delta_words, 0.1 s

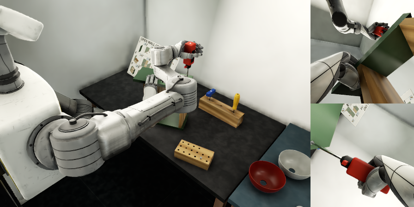R 221 531 1091, 99 15 1, 0 -4 100, 0, tips 18 42 129, 24 55 131, 6 49 130, -11 55 129. L 0 710 1122, 11 -6 99, 2 100 6, 10, tips 18 -45 132, 28 -70 137, 7 -71 138, -11 -72 132. Base. Camera 1736, 0 61 79, 100 0 0

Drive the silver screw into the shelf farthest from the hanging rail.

R right 1 down 4 cw 2t489517494i498491496m500500500r500499499 L left 1 down 7 away 1 tipnear 1 close 10t503474486i494527490m499520492r500507498 B500500500
